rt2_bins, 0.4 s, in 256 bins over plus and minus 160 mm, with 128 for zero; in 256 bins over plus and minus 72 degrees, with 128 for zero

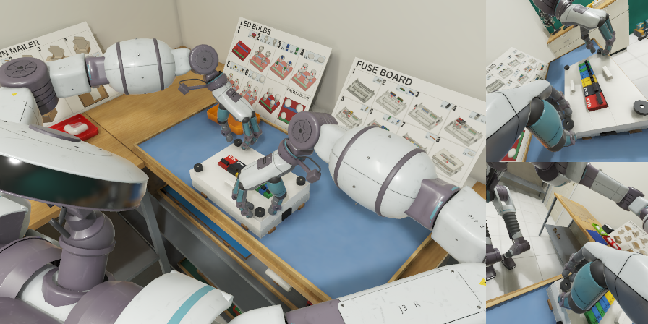R 556 -90 96, 1 1 -100, -37 93 0, 35, tips 21 30 153, 34 86 154, 9 85 154. L 780 91 97, 1 4 -100, 3 100 4, 35, tips 22 -29 153, 34 -85 154, 9 -85 154. Camera -44 -398 824, 66 38 -65, 46 -89 -6

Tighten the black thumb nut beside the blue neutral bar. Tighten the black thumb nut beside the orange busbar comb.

0 129 128 128 129 128 199 199 128 133 128 128 124 128 129 124 128 128 128 127 127 127 182 198 128 123 128 128 131 128 128 132 128
